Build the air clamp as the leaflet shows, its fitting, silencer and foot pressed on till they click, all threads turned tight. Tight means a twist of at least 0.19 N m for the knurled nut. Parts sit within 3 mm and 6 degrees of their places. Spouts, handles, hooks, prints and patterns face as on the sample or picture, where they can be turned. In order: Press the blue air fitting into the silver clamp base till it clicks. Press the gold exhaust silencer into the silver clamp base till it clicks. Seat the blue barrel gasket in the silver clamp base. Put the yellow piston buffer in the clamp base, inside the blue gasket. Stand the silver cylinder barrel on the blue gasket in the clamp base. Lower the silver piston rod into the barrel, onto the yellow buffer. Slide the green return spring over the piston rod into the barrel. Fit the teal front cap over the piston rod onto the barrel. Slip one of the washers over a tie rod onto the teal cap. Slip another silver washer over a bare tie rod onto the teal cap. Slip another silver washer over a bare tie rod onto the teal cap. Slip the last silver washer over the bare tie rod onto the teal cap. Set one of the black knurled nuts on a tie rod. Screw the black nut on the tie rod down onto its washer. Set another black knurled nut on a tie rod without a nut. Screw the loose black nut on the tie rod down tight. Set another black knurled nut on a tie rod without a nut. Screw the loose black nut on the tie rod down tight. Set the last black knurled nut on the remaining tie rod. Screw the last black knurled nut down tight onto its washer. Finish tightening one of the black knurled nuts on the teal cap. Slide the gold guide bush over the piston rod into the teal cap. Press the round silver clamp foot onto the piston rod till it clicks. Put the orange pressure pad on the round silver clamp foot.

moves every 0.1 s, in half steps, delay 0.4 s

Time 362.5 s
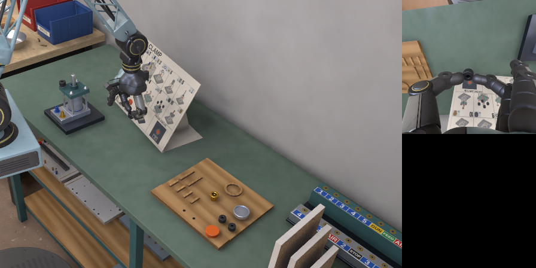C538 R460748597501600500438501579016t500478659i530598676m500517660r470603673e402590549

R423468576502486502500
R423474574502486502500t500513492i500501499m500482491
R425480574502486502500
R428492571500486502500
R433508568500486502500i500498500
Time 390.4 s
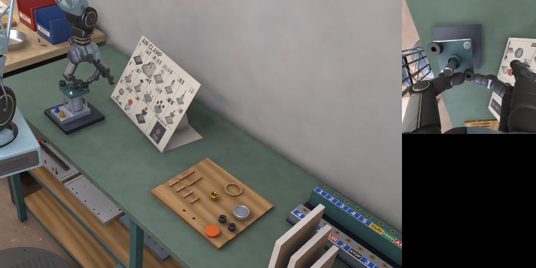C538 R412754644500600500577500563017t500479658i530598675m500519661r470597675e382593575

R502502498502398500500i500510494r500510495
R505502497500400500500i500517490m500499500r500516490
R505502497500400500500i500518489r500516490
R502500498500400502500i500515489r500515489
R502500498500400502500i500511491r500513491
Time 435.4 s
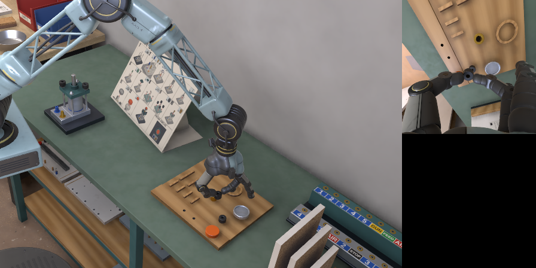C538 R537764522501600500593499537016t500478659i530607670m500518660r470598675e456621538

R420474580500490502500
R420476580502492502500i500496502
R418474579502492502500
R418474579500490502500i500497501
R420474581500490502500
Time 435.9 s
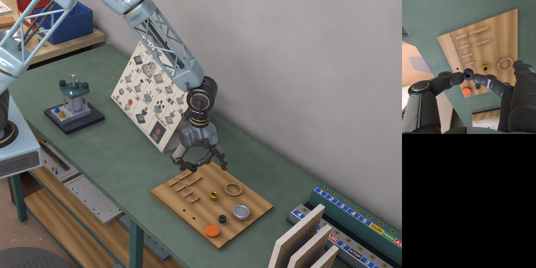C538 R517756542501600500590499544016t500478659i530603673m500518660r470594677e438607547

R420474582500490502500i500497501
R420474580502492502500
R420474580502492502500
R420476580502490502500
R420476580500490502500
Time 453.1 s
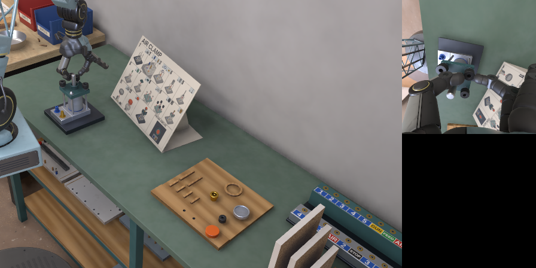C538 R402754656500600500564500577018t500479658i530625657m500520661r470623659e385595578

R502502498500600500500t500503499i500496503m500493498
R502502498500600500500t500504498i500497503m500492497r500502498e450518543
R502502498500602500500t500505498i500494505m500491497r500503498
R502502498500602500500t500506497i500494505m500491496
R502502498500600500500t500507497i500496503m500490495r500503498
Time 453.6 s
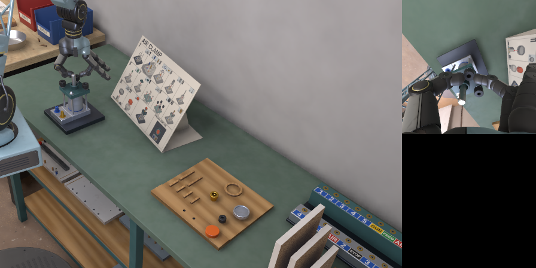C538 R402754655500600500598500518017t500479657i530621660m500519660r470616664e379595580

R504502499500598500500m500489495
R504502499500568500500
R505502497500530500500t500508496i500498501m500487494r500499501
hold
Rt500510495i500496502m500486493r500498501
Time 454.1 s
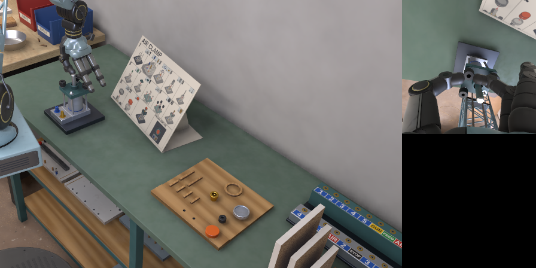C538 R401754655500600500575500434016t500479658i530614666m500518660r470616664e371596582

Ri500495503m500485492r500498501
Rt500506497i500498502m500491496
R504504499498496500500t500501499i500502499m500498499r500504497
R504504499500484500500t500499500i500503498m500501500
R505504497500460500500
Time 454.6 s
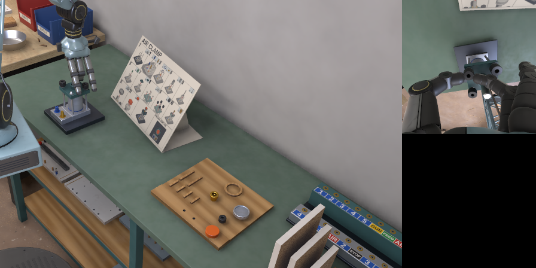C538 R401754655500600500551501414016t500479658i530611667m500518661r470615666e368596583

R505502497500434500500t500498500m500502500
R503502496500414500500t500498500
R502502498500404502500t500498500m500502500
R502502498500400502500t500499500i500506496m500502500r500507495
R502502498500398500500i500509493r500510492
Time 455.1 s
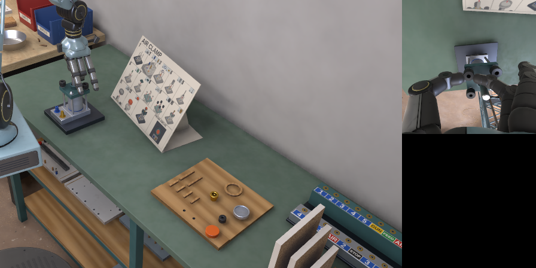C538 R401754655500600500561500421017t500478658i530611667m500519660r470612668e369596583

R502502498502398500500i500510492r500509492
R502502498502400502500i500507494r500507494
R505500497500400502500
R503500496500400500500t500501500i500503498r500505496
R502500498500408500500
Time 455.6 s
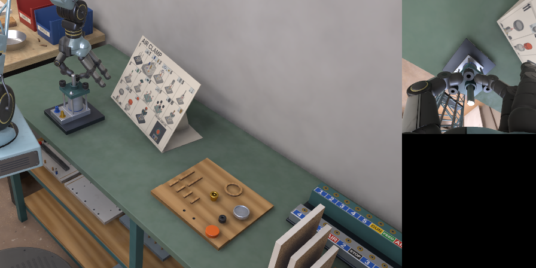C538 R402754655500600500600500492022t500476658i530617664m500521661r470617663e376595581

R502502498500444502500
R504502499500478502500
Rr500502498
Ri500502498
Rm500499499
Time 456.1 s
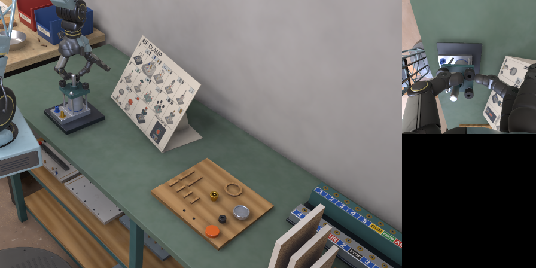C538 R401754655501600500570500572022t500476658i530625657m500522661r470623658e383595578

R503502496500502500500t500504500i500502498m500496499r500502498
R503502496500504500500t500505500m500495500
R502502498500522500500m500499500
R503502496500548500500t500500499i500502498m500497498r500502498
R503502496500574500500t500501498i500500499m500495497r500500499
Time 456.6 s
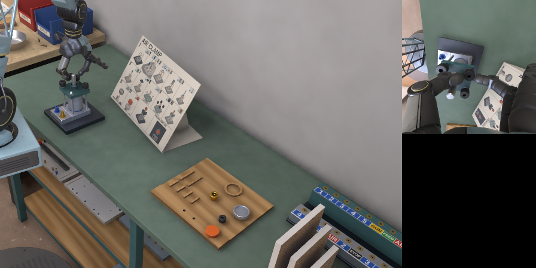C538 R402754655500600500562500578021t500477658i530623659m500522660r470623659e384595578

R502502498500590500500t500503498i500499501m500493497r500499501
R502502498500598500500i500499501r500499501
R502502498500600500500t500504498i500499500m500493497r500499500
R502502498500602500500t500505498i500499501m500492497r500499501
R502502498500602500500i500498501m500491496r500499501
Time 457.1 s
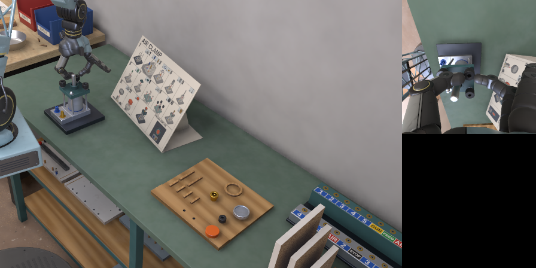C538 R402754655500600500583500556017t500479658i530621660m500520660r470621660e382595579

R502502498500600500500t500506497i500495504m500490496r500495503
R502502498500600500500t500507496i500496503r500498502
R504502499500600500500i500495504m500489495r500498501
R504502499500582498500t500508496m500488494r500496503
R504502499500546500500
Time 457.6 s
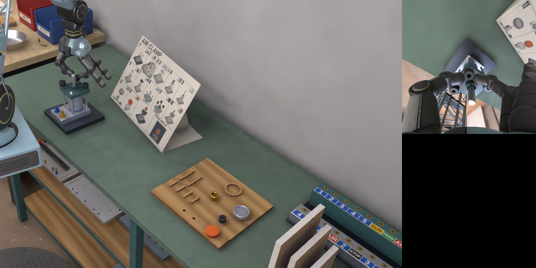C538 R401754655500600500596500471016t500479658i530619662m500519660r470619662e375595581

R505502497500514500500t500509495m500486493r500495503
hold
Rt500510494m500485492r500497502
Rt500509496m500488494r500497502
Rt500503499m500495498r500499501
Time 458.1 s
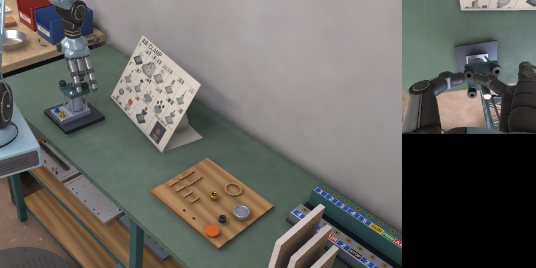C538 R401754655500600500552500415016t500479658i530612667m500519660r470612667e369596583

R505504497500492500500t500499500m500501500r500501499
R505504497500470500500
R505504497500444500500t500499500
R504502499500420500500t500498500m500502500
R502502498500406500500t500498500m500502500
R502502498500400502500i500501499m500502500r500501499
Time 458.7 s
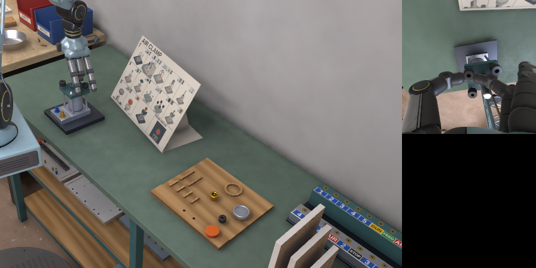C538 R401754655500600500552500415016t500479658i530612667m500518660r470608669e369596583

R502502498500400502500t500499500i500507495r500508495
R502502498500400500500i500509492r500511492
R503502496502398500500i500510492r500511492
R503500496500398502500i500507494r500507494
R505500497500400502500r500505496
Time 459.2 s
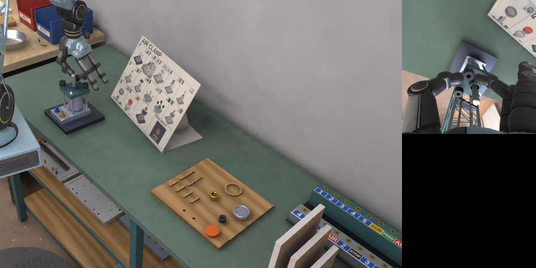C538 R402754655500600500595500467021t500476658i530612667m500521660r470610668e375595581

R502502498500402502500
R500502498502428500500i500503498
R502502498502466500500
Ri500502498
Ri500501499
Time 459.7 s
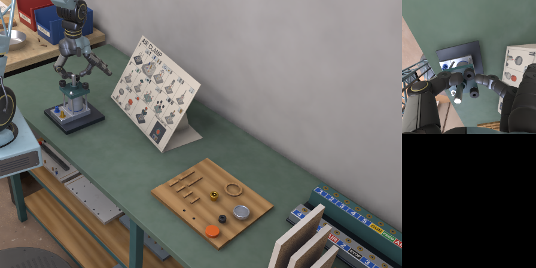C538 R402754655500600500584500554022t500476658i530623659m500521660r470623659e382595579

hold
Rt500503500m500497500
R503500496500502500500t500505500m500495500
R503500496500512500500t500505500m500499500
R503502496500536502500t500500499m500498499
R502502498500562502500t500501498i500498502m500494497r500499501
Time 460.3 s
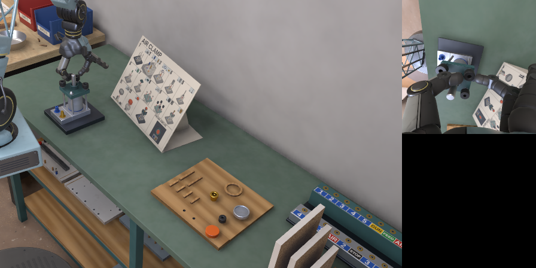C538 R401754655500600500563500578022t500476658i530624657m500522660r470624657e385595578

R502502498500584500500i500495504r500497502
R500502498500596500500t500502499i500494505r500497503e454514546
R501502496500600500500t500503499i500495504m500494498r500497502
R503502496498602500500i500495504m500493497r500495504
R503502496498602500500t500504498i500495504r500495504
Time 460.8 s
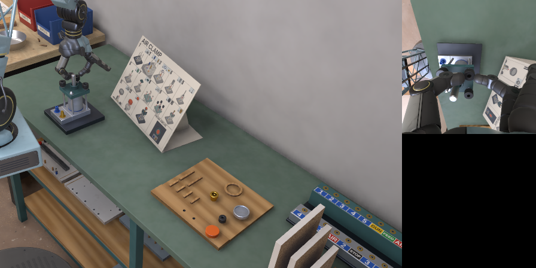C538 R402754655500600500579500561017t500479658i530624657m500520660r470624657e383595579

R503502496500600500500t500505498i500495504m500492496r500494505
R503502496500600500500i500496503m500491496r500494504
R503502496500600500500t500506497i500497502m500490495r500496503
R503502496500594500500
R503502496500562500500t500508496i500497502m500489494r500497502
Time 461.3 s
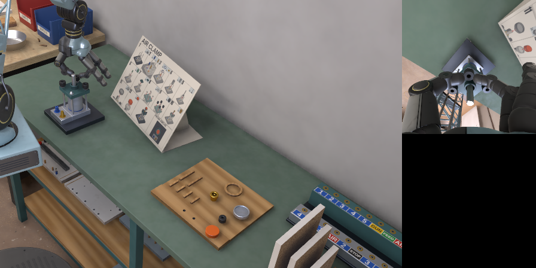C538 R402754655500600500598500478016t500479658i530616664m500519660r470618663e375595582

hold
Rt500509496i500496502m500487494
Rm500486493r500497502
Rt500510495i500497502r500496502
Rt500505497i500500501m500493496r500499501
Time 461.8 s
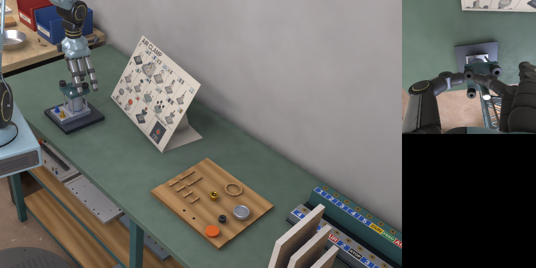C538 R401754655500600500553500415016t500479658i530612667m500518660r470612667e369596584

R505504497500496500500t500500499i500502499m500500499r500502499
R505504497500480500500t500499500m500501500
R504504499500454500500t500499500
R502502498500428500500t500499500m500502500
R502502498500410500500t500498500m500503500
R502502498500402500500
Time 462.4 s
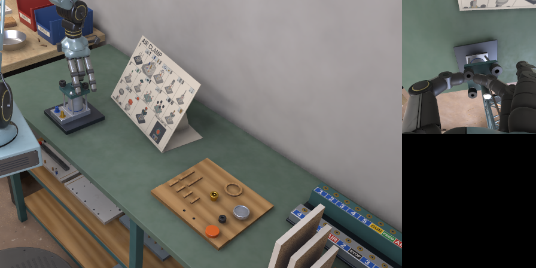C538 R401754655500600500551500414016t500478658i530608670m500518660r470609669e368596584

R504502499500400500500t500499500i500506496r500506495
R504502499500398502500i500510493r500510492
R503502496500398502500i500512491r500511491
R503502496502400502500i500509493r500509493
R502500498502400500500i500506495r500506495
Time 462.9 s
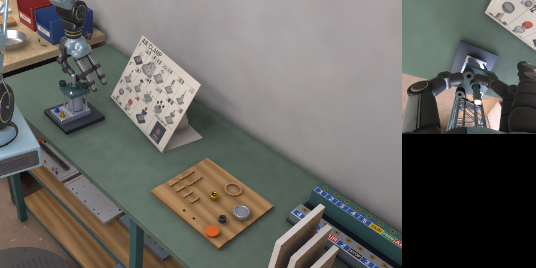C538 R401754655500600500592500461021t500476658i530610668m500521660r470610669e374595582

R502500498500400500500
R502500498500414500500i500501499
R502502498500450502500i500501499r500501499
hold
Ri500502498
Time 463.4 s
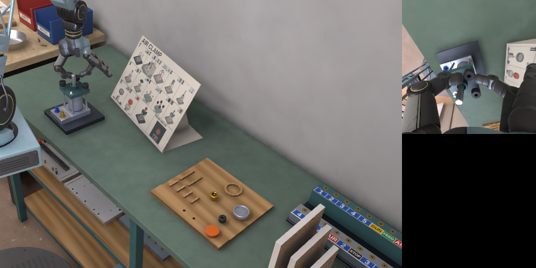C538 R402754655500600500588500547022t500476658i530623658m500521660r470623658e381595580

hold
Rt500501500m500499500
R503502496500502500500t500505500i500502498m500495500
R503502496500506500500
R503502496500526500500m500500499
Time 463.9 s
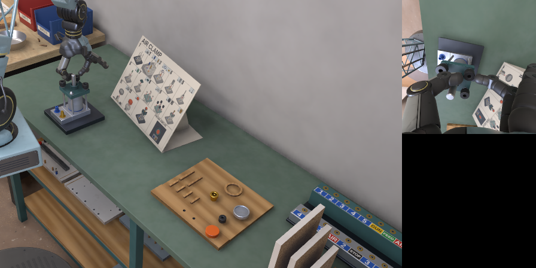C538 R402754656500600500563500578022t500476658i530623659m500521660r470624657e385595579

R503502496500552500500t500499499m500497498
R503502496500578500500t500501498i500501499m500494497r500497503
R502502498500592500500i500499500
R502502498500600500500t500502499i500499501m500494498r500495504
R502502498500602500500t500503499i500499501m500493497r500493506
R502502498500600500500t500504499m500492497r500493506
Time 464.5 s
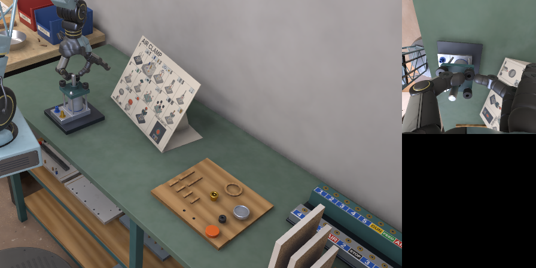C538 R402754655500600500576500565017t500479658i530622660m500520660r470624657e383595579

R502502498500600500500t500505498i500499500r500494505
R502502498500600500500i500498501m500491496
R502502498500602500500t500506497m500490495
R502502498500600500500t500507497i500494504m500489495r500498501
R502502498500576500500i500492505m500488494r500498501
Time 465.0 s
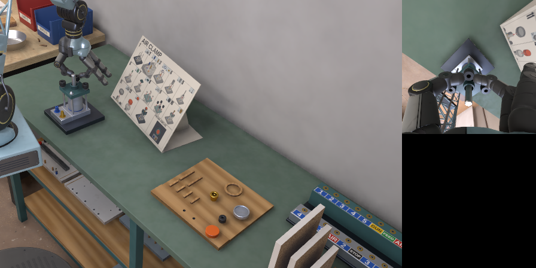C538 R402754655500600500599500485017t500479657i530619662m500519660r470617663e376595581

R505502497500538500500t500508497i500493505m500487494r500497502
Rt500509496i500495503m500486493r500496503
hold
Rt500510495i500497502m500485492r500496502
Rt500507496m500489494r500499501
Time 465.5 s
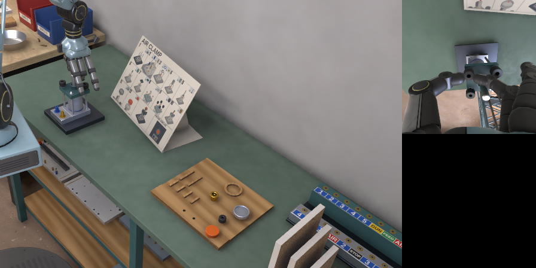C538 R401754655500600500555500416016t500479658i530613666m500519660r470612667e369596583

R504504499500496500500t500502499i500501500m500497499r500501499
R504504499500488500500t500499500m500501500r500503499
R505504497500466500500i500501499
R505504497500440500500t500498500m500502500
R502502498500416500500t500498500
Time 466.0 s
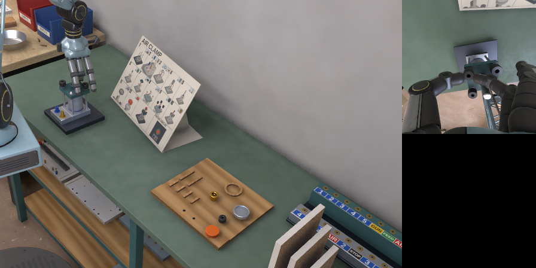C538 R401754655500600500551500414016t500479658i530607670m500518660r470608670e369596583

R502502498500404500500t500498500m500502500
R502502498500400500500i500505497m500502500r500504497
R502502498500400500500i500510493r500506495
R503502496500398502500t500501500i500512492r500511491
R503502496500398502500i500511492
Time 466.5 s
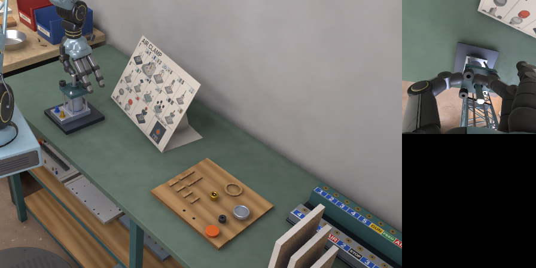C538 R402754655500600500584500446020t500477658i530608669m500520660r470611669e372596583

R503500496502400502500t500501500i500507494r500508493
R502500498502400502500
R502500498500404500500i500502498
R504502499500436500500i500505496r500502499
R502502498500474500500i500505496
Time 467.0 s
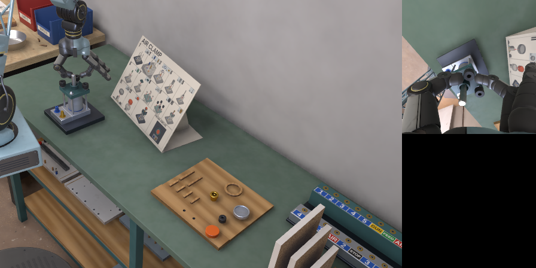C538 R402754655500600500594500533021t500477658i530622659m500522661r470621660e380595580

R500502498500496502500
hold
hold
R505502497500502500500t500503500m500499499
R505502497500508500500t500505500
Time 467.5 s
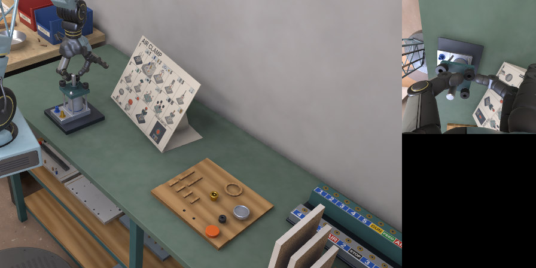C538 R402754655501600500563500578021t500477658i530624657m500522661r470625657e385595578

R503502496500532500500m500499500
R502500498500558500500t500500499i500501499m500496499r500499501e466514538
R502500500500580500500t500504497i500498501m500489495r500496503
R502502500500594500500t500509494i500495504m500481490r500493506
R502502498500600500500t500513492i500492506m500478487r500493506
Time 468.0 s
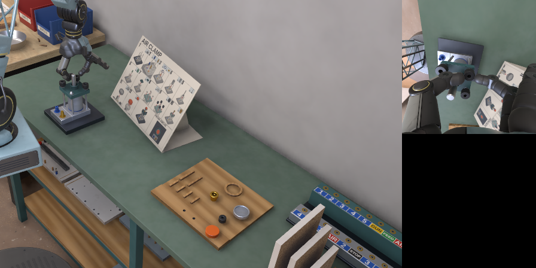C538 R402754655500600500566500575018t500479658i530623658m500521660r470625657e385595579

R502502498500600500500i500493505r500492506
R502502498500600500500t500514492i500496503m500477487r500492506
R502502498500602498500i500499501r500492506
R503502496500602498500i500501499r500492505
R505502497500600500500r500492505
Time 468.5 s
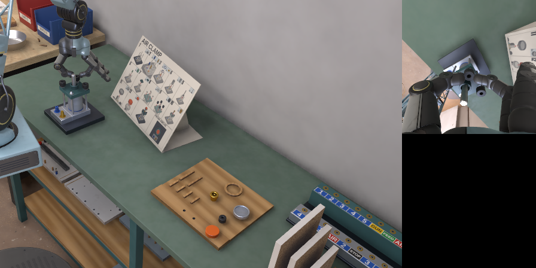C538 R401754655500600500600500508016t500479658i530612667m500519660r470618663e379595580

R505504497500598500500
R505502497498568500500i500496502m500478487r500494503
R505502497498530500500t500514492i500494503r500494503
hold
R505504497500500500500t500513493i500494503m500479488r500495502
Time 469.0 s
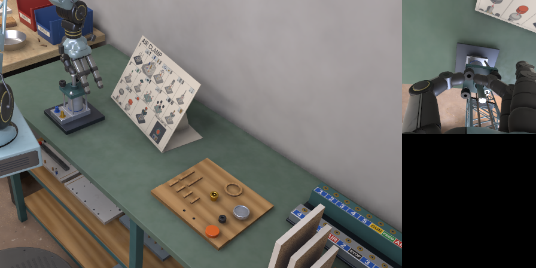C538 R401754655500600500569500428016t500479658i530608670m500519660r470606671e371596583

Ri500494503m500480488r500496502
Ri500494503r500496502
Rt500508496i500498501m500488493r500499501
R505504497500496500500t500501499i500503499m500498499r500501499
R505504497500484500500t500499500i500504498m500501500r500502499
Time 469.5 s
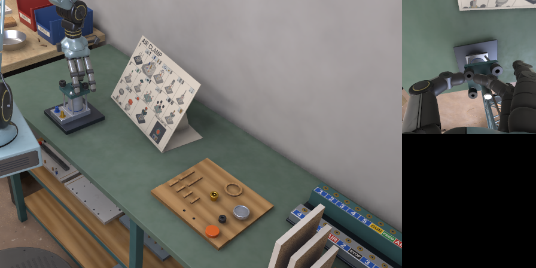C538 R401754656500600500551500414016t500479658i530601673m500519660r470598675e368596584

R505504497500458500500r500502499
R505504497500432502500t500499500m500502500
R505502497500414502500t500498500m500502500
R503502496500404500500t500498500m500502500
R502502498502400500500t500498500
